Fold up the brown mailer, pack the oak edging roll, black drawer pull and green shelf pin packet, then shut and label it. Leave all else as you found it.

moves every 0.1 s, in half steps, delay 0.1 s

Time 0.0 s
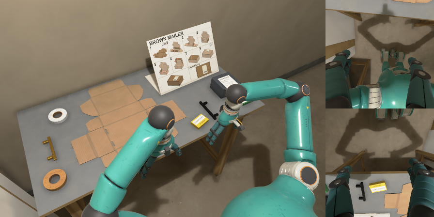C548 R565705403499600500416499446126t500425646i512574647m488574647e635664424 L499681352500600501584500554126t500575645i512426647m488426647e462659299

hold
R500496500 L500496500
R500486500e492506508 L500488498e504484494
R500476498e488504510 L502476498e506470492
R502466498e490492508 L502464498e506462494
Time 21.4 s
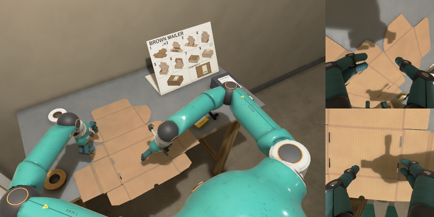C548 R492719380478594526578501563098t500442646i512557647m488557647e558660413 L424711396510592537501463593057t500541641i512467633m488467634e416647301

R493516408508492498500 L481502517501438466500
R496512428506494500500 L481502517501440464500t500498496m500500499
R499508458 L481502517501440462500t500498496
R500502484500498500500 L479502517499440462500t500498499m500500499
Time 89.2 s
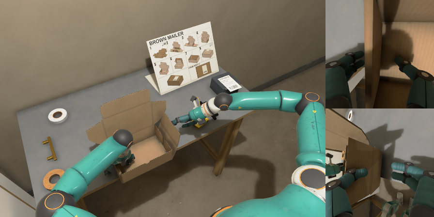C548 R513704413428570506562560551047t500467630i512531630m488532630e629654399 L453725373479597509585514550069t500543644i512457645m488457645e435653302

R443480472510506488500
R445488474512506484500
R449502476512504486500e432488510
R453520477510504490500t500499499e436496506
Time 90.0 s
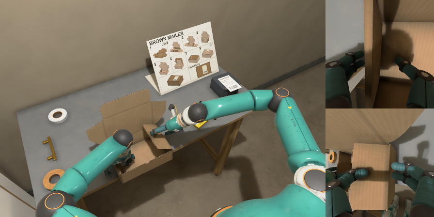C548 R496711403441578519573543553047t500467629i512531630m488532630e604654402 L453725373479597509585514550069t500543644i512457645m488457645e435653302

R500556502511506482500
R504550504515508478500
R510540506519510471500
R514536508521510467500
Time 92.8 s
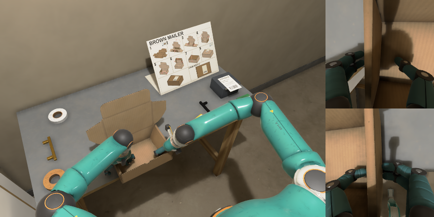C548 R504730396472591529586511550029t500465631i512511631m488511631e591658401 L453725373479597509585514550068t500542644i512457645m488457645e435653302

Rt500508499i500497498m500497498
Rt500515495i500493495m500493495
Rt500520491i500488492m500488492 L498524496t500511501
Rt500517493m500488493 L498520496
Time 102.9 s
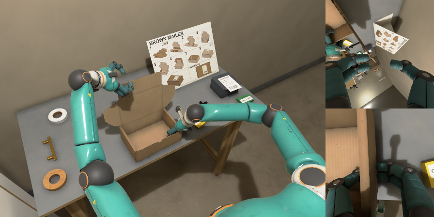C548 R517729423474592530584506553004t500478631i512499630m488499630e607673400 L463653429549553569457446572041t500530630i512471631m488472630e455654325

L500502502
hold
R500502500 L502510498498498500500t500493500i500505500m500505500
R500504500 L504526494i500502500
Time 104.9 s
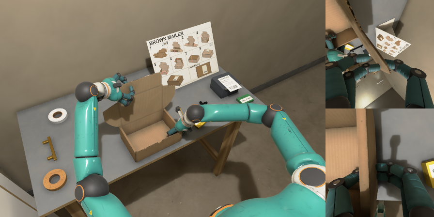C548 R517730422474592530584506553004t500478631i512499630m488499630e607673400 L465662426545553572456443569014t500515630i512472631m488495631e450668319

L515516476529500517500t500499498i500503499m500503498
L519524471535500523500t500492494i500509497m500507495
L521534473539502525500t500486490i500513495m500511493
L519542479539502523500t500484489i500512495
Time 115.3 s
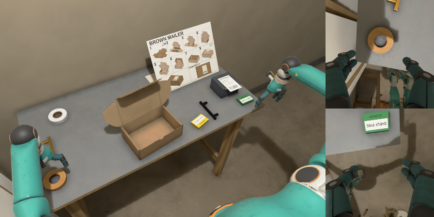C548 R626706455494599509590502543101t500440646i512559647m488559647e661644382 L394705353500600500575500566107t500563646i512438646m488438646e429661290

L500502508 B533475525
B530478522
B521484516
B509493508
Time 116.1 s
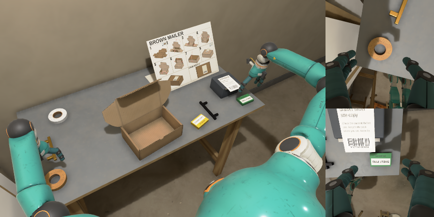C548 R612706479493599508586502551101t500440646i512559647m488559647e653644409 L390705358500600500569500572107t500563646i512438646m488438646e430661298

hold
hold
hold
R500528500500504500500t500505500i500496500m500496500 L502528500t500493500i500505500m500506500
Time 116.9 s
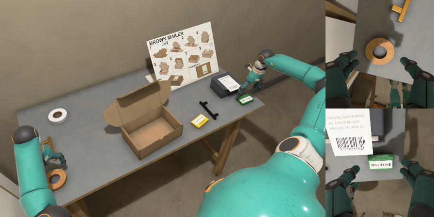C548 R612719480494599508589502545093t500445646i512555647m488555647e652649411 L390718358500600499569501572095t500557646i512444646m488444646e430668296

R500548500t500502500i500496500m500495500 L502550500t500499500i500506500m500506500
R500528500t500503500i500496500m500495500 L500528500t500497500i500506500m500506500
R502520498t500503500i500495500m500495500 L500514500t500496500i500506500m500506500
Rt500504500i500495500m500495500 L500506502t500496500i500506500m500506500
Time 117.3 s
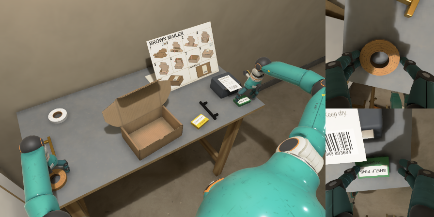C548 R612726480492599509590503543086t500446645i512550647m488549647e652651411 L391727358500600500569500572087t500555646i512450646m488452646e431671296

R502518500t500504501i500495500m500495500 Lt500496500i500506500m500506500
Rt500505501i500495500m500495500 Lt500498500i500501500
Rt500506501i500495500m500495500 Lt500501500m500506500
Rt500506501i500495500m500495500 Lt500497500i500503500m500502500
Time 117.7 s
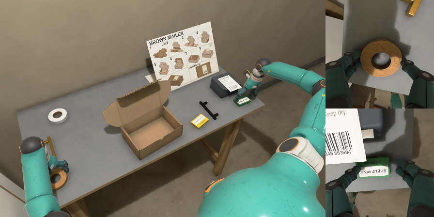C548 R612726480491599508590504543079t500448645i512544647m488543647e652651411 L390728358500600500569500572082t500553645i512453646m488455646e431671296

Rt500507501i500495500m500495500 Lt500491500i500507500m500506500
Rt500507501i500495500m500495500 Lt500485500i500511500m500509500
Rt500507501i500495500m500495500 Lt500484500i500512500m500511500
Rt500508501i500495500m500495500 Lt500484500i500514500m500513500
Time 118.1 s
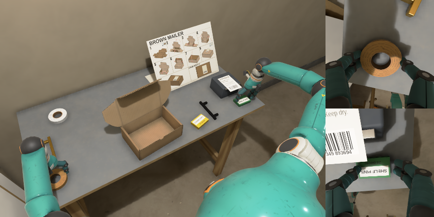C548 R612726480491599508590505543072t500449645i512539647m488538647e652651411 L390728358499600500569500572079t500551645i512453646m488456646e431671296

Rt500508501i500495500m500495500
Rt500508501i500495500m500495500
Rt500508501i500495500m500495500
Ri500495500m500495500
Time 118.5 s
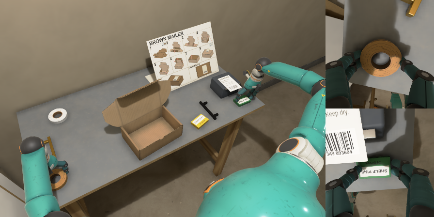C548 R612726480491599508590505543066t500450645i512533647m488533647e652651411 L390728358499600500569501572079t500551646i512454646m488456646e431671296

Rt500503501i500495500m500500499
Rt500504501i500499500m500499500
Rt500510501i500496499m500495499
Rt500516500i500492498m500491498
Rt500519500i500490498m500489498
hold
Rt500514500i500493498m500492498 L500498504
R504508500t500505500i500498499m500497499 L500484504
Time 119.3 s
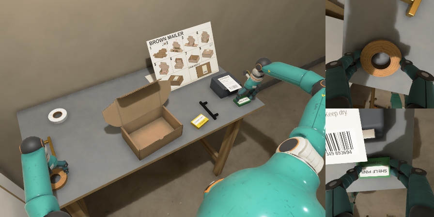C548 R612726480491599508590505543063t500450645i512530647m488531646e652651411 L390727358500600500569500572079t500551646i512454647m488456647e431671296

R504498500t500499500i500501500m500501500 L500462502
R504490500t500498500i500503500m500503500 L500434502
R502484500t500496500i500504500m500504500 L504416500
R496488498t500495500i500506500m500506500 L520418505
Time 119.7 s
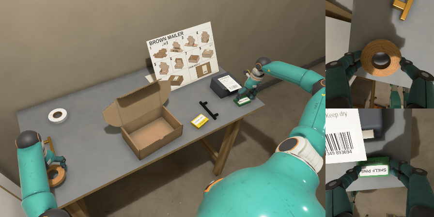C548 R612725480493599508590503543068t500448645i512532646m488533646e652650411 L391715359500600500569500572079t500551646i512454647m488456647e430665295

R492494496t500489500i500521500m500519500 L538432513500502500500
R492498496500498500500t500486501i500527500m500525500 L567456526500504500500
R492500498t500492501i500522500m500521500 L591474537500504500500
R494500498 L603486543502506500500
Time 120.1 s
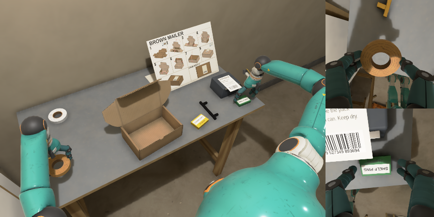C548 R611724479494599508590502544100t500435645i512553647m488553647e652649411 L402704363499600501571500571079t500551646i512454647m488456647e429662295

R492500496t500503500 L607488543502506498500e504496516
R492500496500498498500t500504500 L607490543500506498500e507490526
R494502496 L605490545500506500500e509482534
R494502496 L606494551502506500500
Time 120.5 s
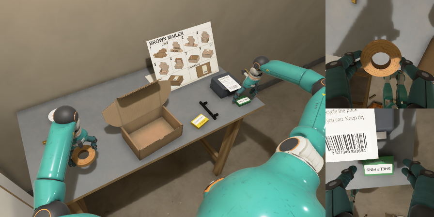C548 R609724478494599508589501545104t500438646i512560647m488560647e652650411 L428701374498600501574500567079t500551646i512454647m488456647e431660301

R494500498 L600494557502504500500
L598500561500506500500e526490567
L598500565500506500500e532482571
R500500498 L596498567502506500500
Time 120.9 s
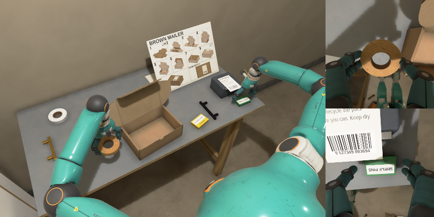C548 R608724478494599508589501545104t500439646i512560647m488560647e652650412 L450701387498600502577500564079t500551646i512454647m488456647e436658315

L594500565502506500500
R500508500 L596502565502506500500
R500512500 L592502563502506502500
R500518500 L582510556502504502500
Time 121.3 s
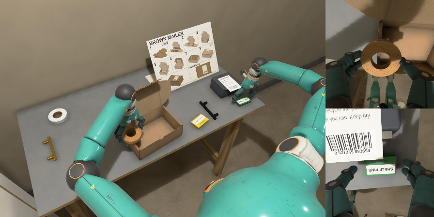C548 R608725478494599508589501545104t500439646i512560647m488560647e651650412 L471701402497600503580500561079t500551646i512454647m488456647e448658331

R500522500 L567524544502504500500
R500516500 L539548527502502500500
R500508500 L514568512
L502576502
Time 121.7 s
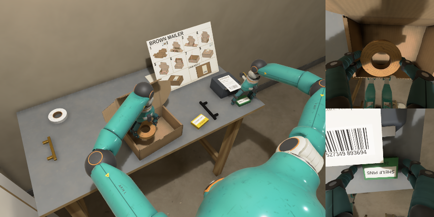C548 R608728478494599508589501545104t500439646i512560647m488560647e651652412 L480711409497600504580500559079t500551646i512454647m488456647e455662338

L502574500
L500562500
L500546500
L500532500
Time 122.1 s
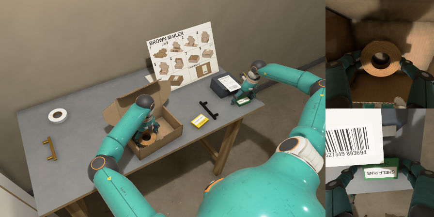C548 R608728478494599508589501545104t500439646i512560647m488560647e651652412 L481724409497600504580500559079t500551646i512454647m488456647e455669337

L500522500
L500510500
hold
hold
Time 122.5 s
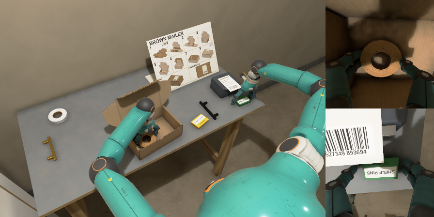C548 R608728478494599508589501545104t500439646i512560647m488560647e651652412 L480727409497600504580500560079t500551646i512454647m488456647e456670337

hold
Rt500504500i500496500m500496500 Lt500488500i500510500m500509500
Rt500505500i500495500m500495500 L500500500t500496500i500503500m500503500
Rm500495500 L500498500t500501500i500499500m500499500
Rt500503500i500495500m500495500 L500496500t500502500i500498500m500498500
Rt500502500i500495500m500494500 L500492500t500503500i500497500m500497500
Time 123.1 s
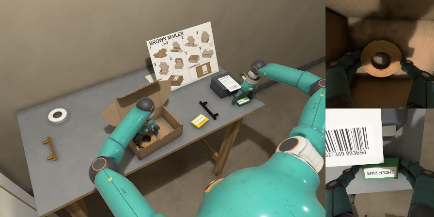C548 R608728478494599508589501545095t500443646i512555647m488555646e651652412 L480726409497600504580500559082t500553646i512452647m488455647e456670337

Rt500502500i500495500m500494500 L500486500t500504500i500496500m500496500
Rt500503500i500495500m500494500 L500474500t500507500i500492500m500490500
Rt500503500i500495500m500494500 L500460498t500503500
Rt500504500i500495500m500494500 L500436498
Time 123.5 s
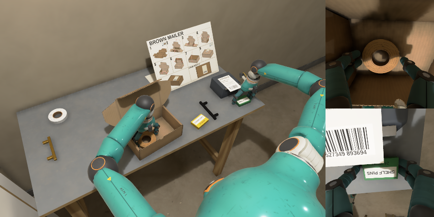C548 R608728478494599508589501545085t500446645i512549647m488549646e651652412 L481721409497600504580500559095t500558646i512446647m488447647e455667337

Rt500504500i500495500m500494500 L500416496t500499500
Rt500504500i500495500m500494500 L492414484500492500500m500498500
Rt500504500i500495500m500495500 L477428471500480500500
Rt500499500i500495500m500499500 L450454450502462498500
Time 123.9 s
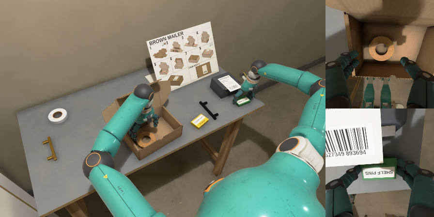C548 R608728478494599508589501545078t500449645i512544647m488544646e651652412 L478703405497600505576499565096t500557646i512444647m488444647e452658335

Rt500505500i500497500m500496500 L428482430504446498500
R500496498t500511500i500494500m500493500 L415496419504438498500
R502490496t500516500i500491500m500489500 L411500415504434498500
R504474492i500490499 L409500413504432496500
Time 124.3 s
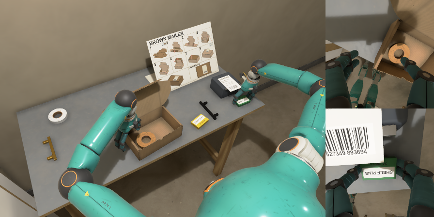C548 R608727478494599508589501545076t500451646i512543647m488544646e652651412 L461701388495600507539495592096t500557646i512444647m488444647e437659316

R506456488t500516499i500488499m500487499 L411500415504434496500
R505436482t500515499i500487499 L411498415504434496500
R505426476 L415494419504436496500
R503434478 L432486434504446498500
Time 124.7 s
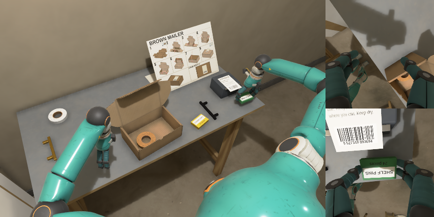C548 R609715474494599509589501545075t500451646i512543647m488543647e655643408 L441700369494599509490491599096t500557646i512444647m488444647e429657293

R502452484 L455482455502462498500
R502474492 L477488479500480498500
L492496494
hold
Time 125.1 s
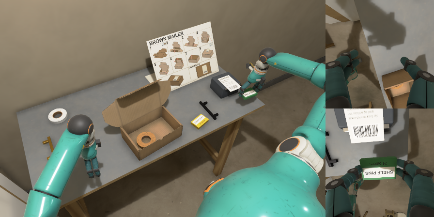C548 R610708471494599509589501545075t500451646i512543647m488543646e656640406 L435697363494599509472490595096t500557646i512444647m488444647e428655286

hold
R466496487500506500500 Lt500495500i500504500m500504500
R427492470500516500500 Lt500487500i500511500m500511500
R401490459500522500500 Lt500488500i500511500m500511500
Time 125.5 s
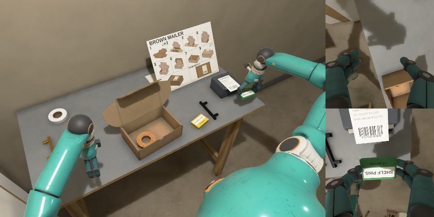C548 R602707468495599509592501540075t500451646i512543647m488543646e655641407 L435697363494599509472490596087t500552646i512448647m488448647e428655286

R389488453498524500500 Li500511500m500511500
R384488452498526500500e451532540 Lt500496500i500512500m500512500e500500502
R382488452500528500500 Lt500497500i500512500m500512500
R382486452500526500500 Lt500495500i500512500m500512500
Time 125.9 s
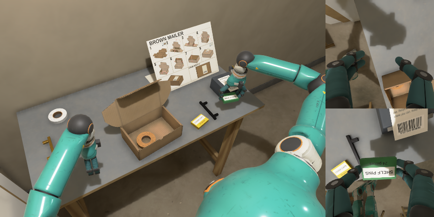C548 R577704458497600509598501521075t500451646i512543647m488543646e644649416 L435697363494599508472490596065t500544646i512462647m488462647e428655286

R380488452500526502500 Lt500493500i500505500m500506500
R383490454500526502500 Lt500489500i500505500m500505500
R382490452500526500500 Lt500489500i500504500m500504500
R380492452500528500500 Lt500497499i500505499m500505499
